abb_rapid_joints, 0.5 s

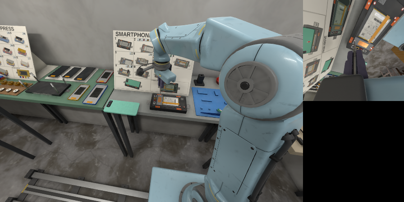R joints -24 12 6 93 -29 89 57, 451 214 99, 1 -1 -100, -79 -61 0, 7. Torso joints 258. Base. Head 8 46. Camera 19 196 427, 69 10 -72, 14 -99 0
MoveAbsJ [-23.9,12.1,6.4,93.1,-28.5,88.9,57.0], vmax, fine, tool0;
g_MoveTo 7.0;
Set_torso [258.4];
Set_base [0.0,0.0,0.0];
Set_head [8.1,46.0];

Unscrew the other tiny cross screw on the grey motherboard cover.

MoveAbsJ [-17.8,12.1,13.7,94.3,-29.0,87.9,0.0], vmax, fine, tool0;
g_MoveTo 0.0;
Set_base [0.0,-0.1,0.0];
